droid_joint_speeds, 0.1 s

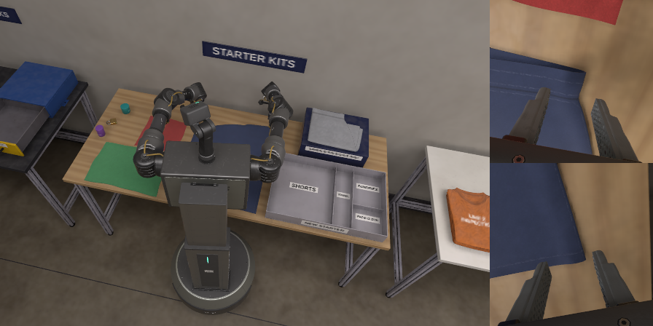R joints 90 14 -132 38 -61 32 -138, 681 -330 66, 0 0 -100, 98 -18 0, 46. L joints 93 0 -128 52 -60 25 48, 647 119 65, 0 0 -100, 98 -17 0, 46. Torso joints 752. Base. Camera -802 -118 1681, 58 -3 -81, 2 -100 5

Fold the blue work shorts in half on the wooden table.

[-0.20, -0.03, -0.02, -0.14, 0.15, -0.03, 0.01, 0.58, -0.27, 0.00, 0.21, -0.22, -0.14, -0.26, -0.28, 0.58, -0.008, 0.000, 0.000, 0.00]
